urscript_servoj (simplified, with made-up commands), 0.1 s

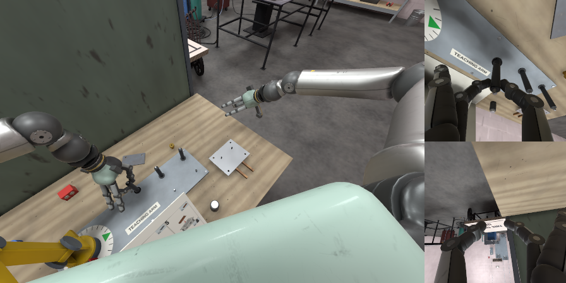R joints 95 62 -121 96 -22 -9 11, 678 -330 141, 63 24 -74, -34 94 2, 31, tips 0 -26 145, 23 102 129, 0 24 147, -23 102 129. L joints 91 58 -104 121 -72 7 -54, 396 223 130, -15 -21 -97, 89 -45 -4, 11, tips 0 16 144, 23 -88 141, 0 -13 146, -23 -87 141. Torso joints 795. Base. Camera 124 -20 698, 54 -16 -83, -28 -96 0
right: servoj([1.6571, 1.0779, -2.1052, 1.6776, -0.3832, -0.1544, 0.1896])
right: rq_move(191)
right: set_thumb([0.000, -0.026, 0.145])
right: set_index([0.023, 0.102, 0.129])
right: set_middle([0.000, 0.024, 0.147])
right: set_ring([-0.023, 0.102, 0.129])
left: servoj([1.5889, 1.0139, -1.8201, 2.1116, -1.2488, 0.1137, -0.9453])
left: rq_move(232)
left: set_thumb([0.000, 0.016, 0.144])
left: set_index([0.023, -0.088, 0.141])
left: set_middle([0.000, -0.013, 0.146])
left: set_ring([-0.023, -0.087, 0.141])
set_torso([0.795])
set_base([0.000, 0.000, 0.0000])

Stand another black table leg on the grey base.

right: servoj([1.6552, 1.0775, -2.1056, 1.6762, -0.3806, -0.1537, 0.1887])
right: set_thumb([0.000, -0.025, 0.145])
right: set_middle([0.000, 0.024, 0.146])
left: servoj([1.6022, 0.8780, -1.8084, 2.1799, -1.2342, 0.0987, -0.7844])
left: rq_move(255)
left: set_thumb([0.000, 0.001, 0.137])
left: set_index([0.023, -0.090, 0.140])
left: set_middle([0.000, 0.009, 0.134])
left: set_ring([-0.023, -0.090, 0.140])
set_torso([0.796])
set_base([0.000, 0.000, -0.0002])
